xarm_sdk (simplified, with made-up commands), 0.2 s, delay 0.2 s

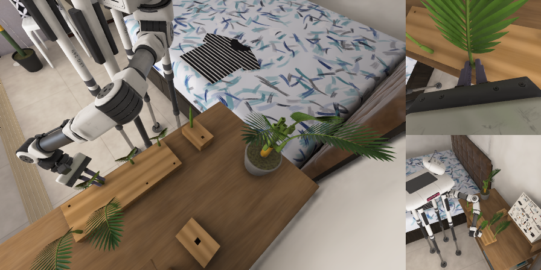R 281 -507 58, 66 14 -74, 20 -98 -1, 11. Base. Camera 719 -505 754, -25 46 -85, 86 50 2
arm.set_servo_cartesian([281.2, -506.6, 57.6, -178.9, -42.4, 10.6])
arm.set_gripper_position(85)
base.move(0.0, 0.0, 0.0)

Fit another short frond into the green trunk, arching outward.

arm.set_servo_cartesian([282.3, -506.7, 86.6, -179.3, -42.4, 10.6])
arm.set_gripper_position(0)
base.move(0.1, -0.2, 0.0)
